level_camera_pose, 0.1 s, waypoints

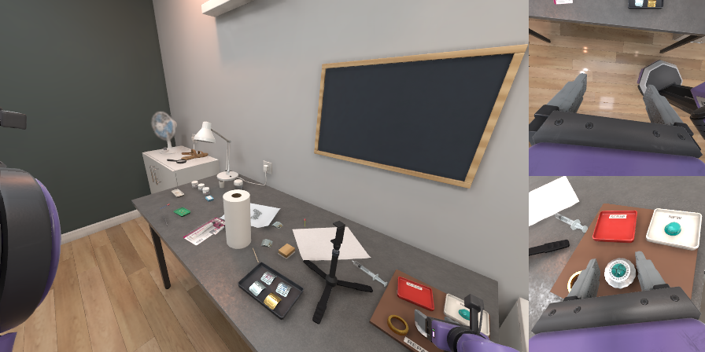R 454 571 377, 23 58 78, 96 0 -28, 59. L -393 193 298, 27 92 27, 64 3 -77, 94. Base. Camera 629, 0 37 93, 100 0 0
R614643344523558578596500472059 L402548324527592527564503423094 B500500500

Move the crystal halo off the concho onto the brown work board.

R614646345523559578596500472059 L402549324 B501500500
